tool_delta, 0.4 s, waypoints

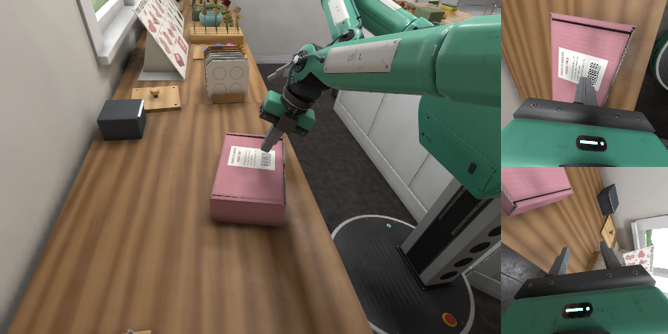R 96 342 718, -81 58 6, -56 -80 21, 60. L 58 389 510, -37 93 3, 92 37 -7, 0. Base. Camera 1310, 3 67 74, 100 -5 0

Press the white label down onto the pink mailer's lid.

R501500498500500500500 L414486444494516494580 B500500500
